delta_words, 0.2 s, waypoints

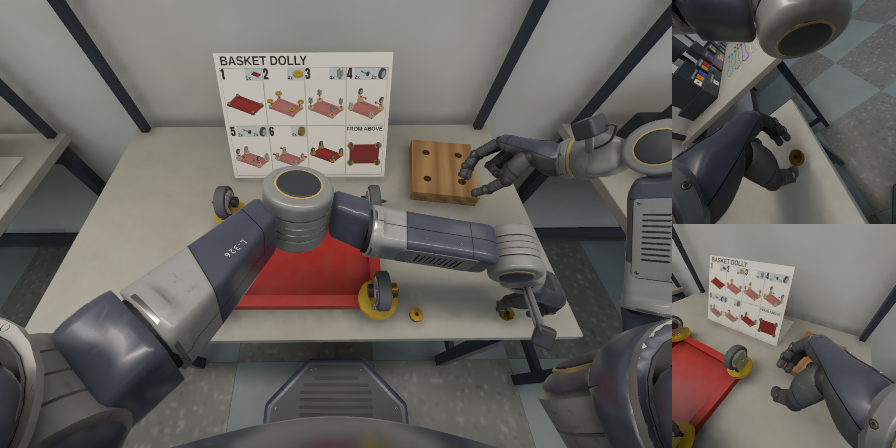R 259 405 355, -57 82 -10, -17 0 99, 29, tips 15 25 125, 24 69 125, 6 69 125, -10 40 66, -22 39 60. L 354 554 158, 0 100 0, -100 0 0, 41, tips 15 -19 124, 24 -74 126, 7 -75 126, -10 -40 66, -21 -39 59. Base. Head 0 57. Camera 598, 0 84 54, 100 0 0

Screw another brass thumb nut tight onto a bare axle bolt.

R right 0 tipnear 1 open 1t500500500i500500500m500501500r500500499l500500499 L down 3 tipaway 0 close 1t500500500i500500500m500500500r500500500l500500500 B499500500 E501497
